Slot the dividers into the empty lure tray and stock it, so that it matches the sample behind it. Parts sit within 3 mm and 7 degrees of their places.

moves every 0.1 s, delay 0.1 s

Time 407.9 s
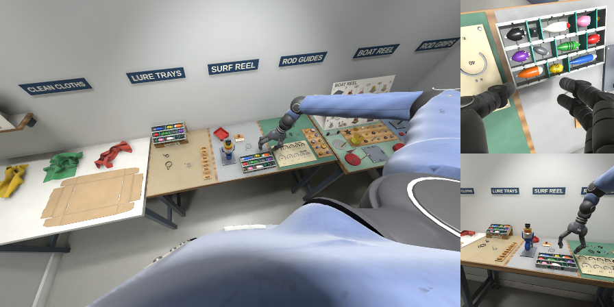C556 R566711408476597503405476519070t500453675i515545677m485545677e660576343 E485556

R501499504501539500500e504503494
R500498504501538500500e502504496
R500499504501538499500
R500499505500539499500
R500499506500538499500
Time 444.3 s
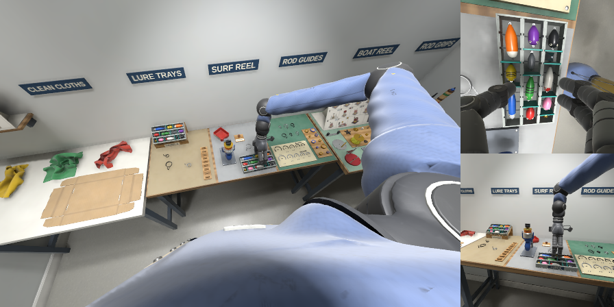C556 R549713388504599484522484404069t500453676i515545676m485546676e630572370 E485556

R499498499
hold
hold
R493498491
R487498482499500500500
R484499478498500500500e491503505
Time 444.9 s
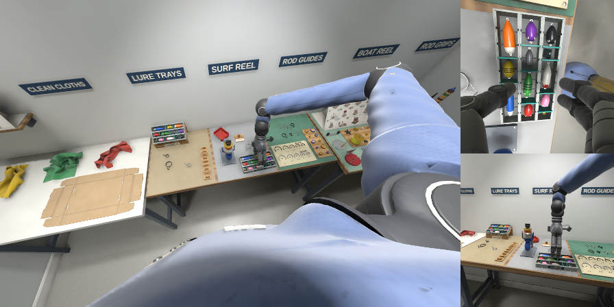C556 R546712385504599484522483404069t500453676i515545676m485546676e629572371 E485556

R484499477497500499500
R486498481
R489498485498500500500
R493498490
R497499495
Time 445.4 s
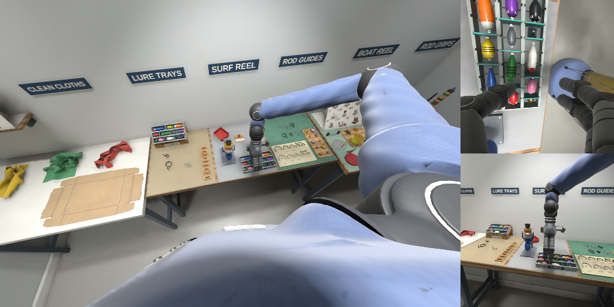C556 R540712376505598480522479405069t500453676i515545676m485546676e625574373 E485556

R498499497
hold
hold
hold
R502500500500501500500
R504501502
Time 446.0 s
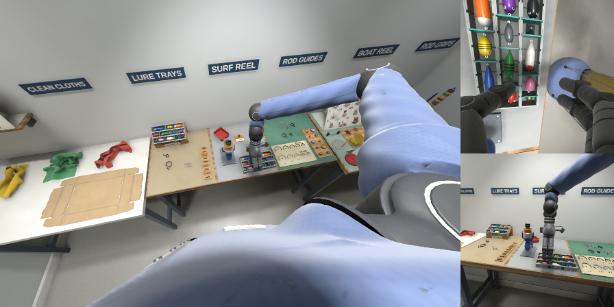C556 R540712376505598480521479405069t500453676i515545676m485546676e625574373 E485556

R504502502501502500500
R504502502501502500500
R504502501500502500500
R504502502500502500500
R504502502500502500500
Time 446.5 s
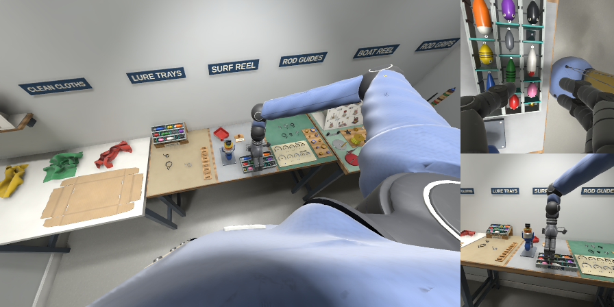C556 R542714377504598480518479404069t500453676i515545676m485546676e627575371 E485556

R504502502
R504502501500502500500
R504502501
R502505501
R500508500
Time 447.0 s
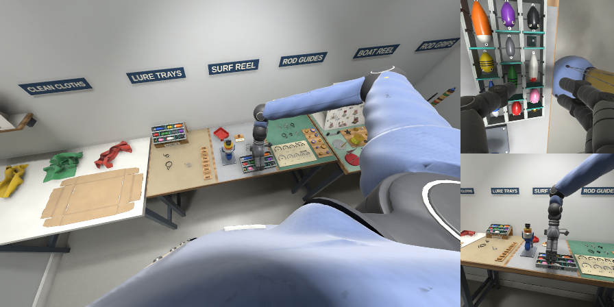C556 R545717379503598479515479403069t500453676i515545676m485546676e628576370 E485556

R499508499
R500505498
R500501497
R500499496t500500499
R501500496500495500500
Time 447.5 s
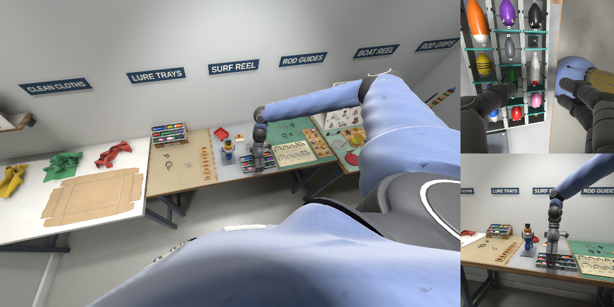C556 R545719378503598480515479403069t500453676i515545676m485546676e628577370 E485556

R501500497500491500500
R500499498500493500500
hold
R499496499
R498491499e497494503
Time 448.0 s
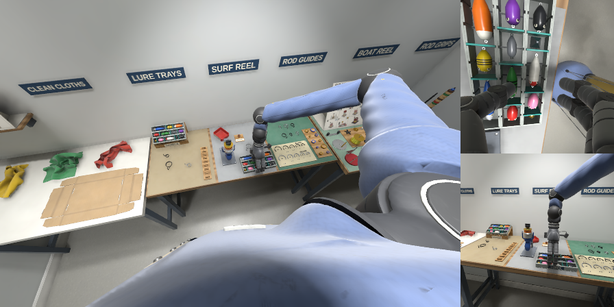C556 R545719378505598480524480405069t500453675i515545676m485546676e627577371 E485556

R491484496
R484480492
R485484493
R492491496
R497496498
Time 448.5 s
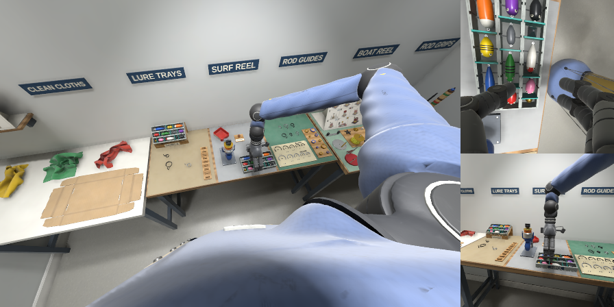C556 R540712376505598480524480405069t500453675i515545676m485546676e625573373 E485556

hold
hold
R500489499t500496502i500505502m500504502
R501480499501500500500t500488502i500513502m500512502
R504475503505500501500t500480502i500521502m500520502
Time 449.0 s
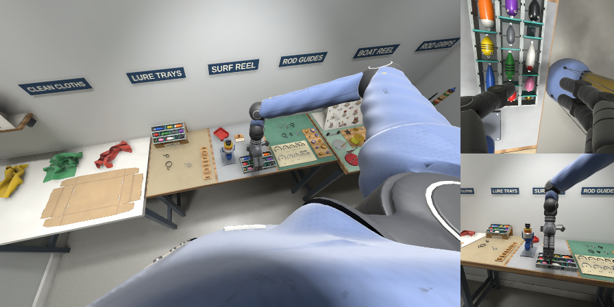C556 R540708376505598481524480405078t500449676i515549678m485550678e627571372 E485556

R509475507510501502500t500475500i500525500m500525500
R515481510512502502500t500473500i500523500m500527500
R517489512512502502500t500476500i500523500m500522500
R515495512509501502500t500485501m500513501
R511498510505500501500i500512499m500510499
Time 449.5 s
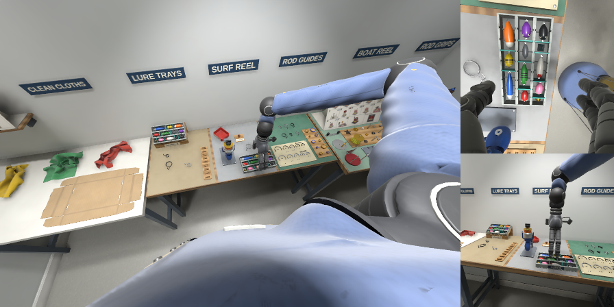C556 R547700383501600499522499403149t500413677i515585679m485585679e640566365 E485556

R506499506t500494499
R502498502501500500500t500496499m500504499
R500498500
hold
hold
